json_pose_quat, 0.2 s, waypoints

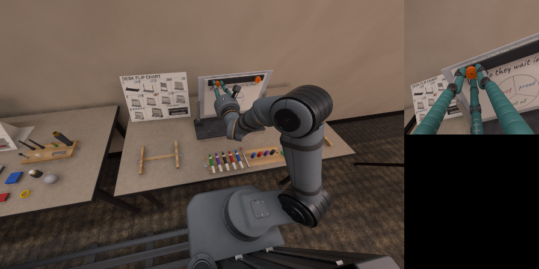R 609 -27 333, 100 0 0, 0 -93 36, 29. Base. Camera 13 156 734, 60 -11 -79, -17 -98 0
{"arm": {"position": [0.609, -0.027, 0.333], "rotation": [0.132, 0.696, 0.130, 0.694], "gripper": 0.029}, "base": [0.000, 0.000, 0.000]}

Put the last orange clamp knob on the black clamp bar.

{"arm": {"position": [0.610, -0.027, 0.334], "gripper": 0.038}, "base": [0.000, 0.001, 0.000]}
